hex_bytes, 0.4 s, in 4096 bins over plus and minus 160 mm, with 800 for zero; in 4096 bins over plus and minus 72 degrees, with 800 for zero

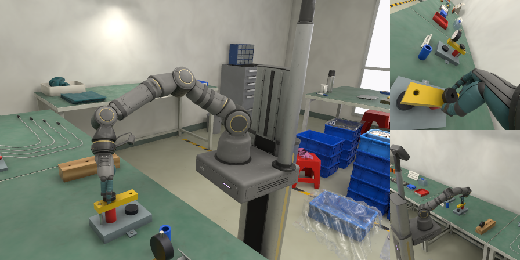R -222 416 652, 0 100 0, 20 0 -98, 23, tips 13 14 104, 13 63 106, 6 36 62. Base. Camera 1324, 1 32 95, 100 -3 0

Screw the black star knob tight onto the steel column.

7F87FC80A804806B63F0E8088D97D880D75D7CD8008007D8800800800
